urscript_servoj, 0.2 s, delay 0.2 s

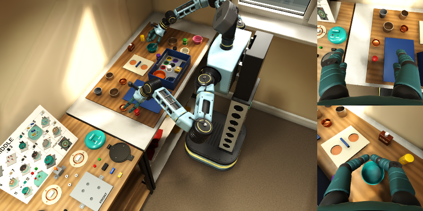R joints 108 46 -121 94 -78 27 -90, 620 -135 107, 52 48 -71, 68 -73 0, 0, tips 19 -8 131, 19 8 131, -19 53 131, -19 -53 132. L joints 86 115 -68 136 -94 67 -60, 403 417 211, 61 5 -79, 9 -100 0, 112, tips 19 66 131, 19 -66 131, -19 -66 131, -19 66 131. Torso joints 617. Base. Camera -178 1031 1316, 32 -47 -82, -88 -47 -7
servoj([1.8763, 0.8108, -2.1057, 1.6427, -1.3660, 0.4652, -1.5791]) # right
rq_move(254) # right
set_thumb([0.019, -0.008, 0.131]) # right
set_index([0.019, 0.008, 0.131]) # right
set_middle([-0.019, 0.053, 0.131]) # right
set_ring([-0.019, -0.053, 0.132]) # right
servoj([1.4938, 1.9990, -1.1934, 2.3738, -1.6431, 1.1746, -1.0422]) # left
rq_move(0) # left
set_thumb([0.019, 0.066, 0.131]) # left
set_index([0.019, -0.066, 0.131]) # left
set_middle([-0.019, -0.066, 0.131]) # left
set_ring([-0.019, 0.066, 0.131]) # left
set_torso([0.617])
set_base([0.000, 0.000, 0.0000])

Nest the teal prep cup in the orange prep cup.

servoj([1.8630, 0.8144, -2.0950, 1.6223, -1.3501, 0.4708, -1.6124]) # right
rq_move(255) # right
set_thumb([0.019, -0.008, 0.132]) # right
set_base([0.000, 0.000, 0.0001])
